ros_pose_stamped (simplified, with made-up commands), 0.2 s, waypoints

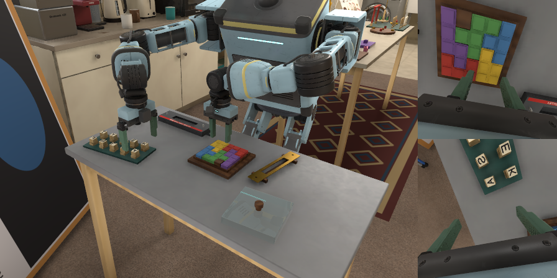R 591 -202 106, 0 -1 -100, -100 10 0, 110. L 371 -33 66, -1 1 -100, -10 -100 -1, 53. Base. Camera 1265 483 629, -74 -47 -49, -54 84 0
right_pose: {position: {x: 0.5907, y: -0.2015, z: 0.1061}, orientation: {x: 0.672, y: -0.740, z: 0.004, w: 0.002}}
right_gripper: {position: 0.1100}
left_pose: {position: {x: 0.3710, y: -0.0329, z: 0.0665}, orientation: {x: -0.999, y: 0.048, z: 0.005, w: 0.004}}
left_gripper: {position: 0.0529}
base: {forward: 0.0000, left: 0.0000, turn_left: 0.000}

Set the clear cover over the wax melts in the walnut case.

right_pose: {position: {x: 0.5905, y: -0.2012, z: 0.1063}, orientation: {x: 0.675, y: -0.737, z: 0.002, w: -0.001}}
left_pose: {position: {x: 0.3961, y: -0.0046, z: 0.0923}, orientation: {x: -0.999, y: 0.046, z: 0.005, w: 0.004}}
left_gripper: {position: 0.0504}
base: {forward: -0.0003, left: -0.0002, turn_left: -0.001}
